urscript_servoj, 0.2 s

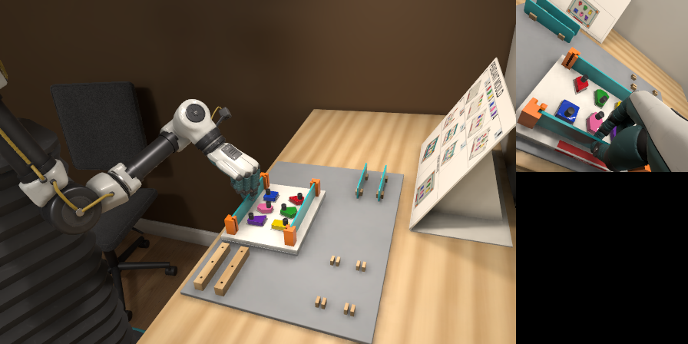R joints 7 10 99 -28 -94 71, 414 -396 61, 2 -5 -100, 24 -97 5, 0, tips 15 38 124, 16 53 125, 7 45 63, -10 43 56, -22 42 51. Torso joints 440. Base. Camera -101 -979 559, 60 63 -49, 68 -73 -10
servoj([0.1220, 0.1820, 1.7207, -0.4919, -1.6374, 1.2408])
rq_move(255)
set_thumb([0.015, 0.038, 0.124])
set_index([0.016, 0.053, 0.125])
set_middle([0.007, 0.045, 0.063])
set_ring([-0.010, 0.043, 0.056])
set_little([-0.022, 0.042, 0.051])
set_torso([0.440])
set_base([0.000, 0.000, 0.0000])

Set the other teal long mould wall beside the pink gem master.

set_thumb([0.015, 0.034, 0.124])
set_index([0.016, 0.057, 0.125])
set_ring([-0.010, 0.044, 0.055])
set_little([-0.021, 0.042, 0.051])
set_base([0.000, 0.000, -0.0002])
